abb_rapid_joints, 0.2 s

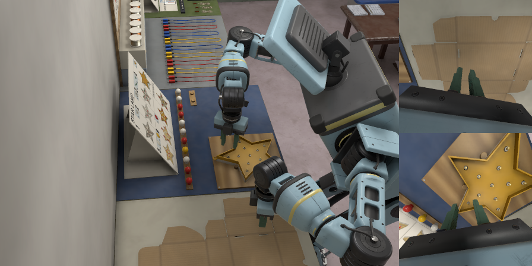R joints 129 20 -96 109 95 -84 20, 439 -34 77, 0 0 -100, -93 37 0, 35. L joints 139 80 -98 135 -82 94 -132, 361 338 112, -1 0 -100, 13 99 0, 16. Torso joints 325. Base. Camera 569 1186 1222, -1 -74 -67, -100 0 1
T_ROB_R: MoveAbsJ [129.3,20.2,-96.1,108.8,95.0,-84.2,19.8], vmax, fine, tool0;
T_ROB_R: g_MoveTo 34.8;
T_ROB_L: MoveAbsJ [138.6,79.5,-98.1,135.2,-82.1,93.7,-131.8], vmax, fine, tool0;
T_ROB_L: g_MoveTo 16.4;
Set_torso [325.0];
Set_base [0.0,0.0,0.0];

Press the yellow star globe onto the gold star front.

T_ROB_R: MoveAbsJ [128.5,20.1,-96.1,100.9,95.0,-84.7,21.6], vmax, fine, tool0;
T_ROB_L: MoveAbsJ [138.4,79.5,-98.2,135.1,-82.3,93.5,-131.9], vmax, fine, tool0;
Set_torso [325.9];
